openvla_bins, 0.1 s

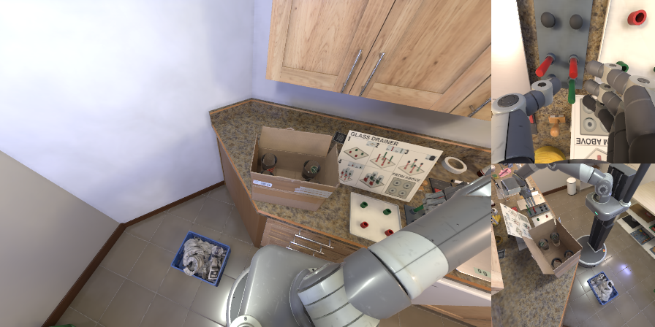R 848 212 818, 0 60 80, -94 -26 20, 35, tips 0 -30 176, 30 28 178, 0 28 178, -30 28 178. Base. Camera 1849, 0 -59 -81

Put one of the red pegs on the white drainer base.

128 134 134 128 128 128 58 128 128 128 128 128 128 128 128 128 128 128 128 128 128 128
